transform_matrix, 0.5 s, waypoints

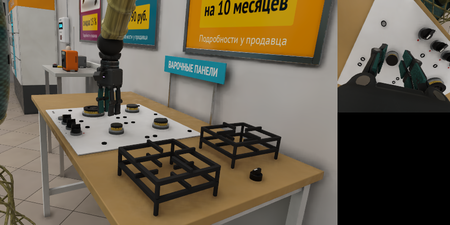R 503 -36 108, 0 0 -100, -47 88 0, 42. Base. Camera 283 -965 344, 43 87 -24, 90 -43 7
matrix: -0.883 -0.469 -0.001 0.503 -0.469 0.883 0.002 -0.036 0.000 0.003 -1.000 0.108; gripper: 0.042
base: 0.000 0.000 0.000

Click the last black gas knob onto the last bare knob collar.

matrix: -0.883 -0.470 -0.001 0.617 -0.470 0.883 -0.005 -0.194 0.004 -0.004 -1.000 0.135; gripper: 0.045
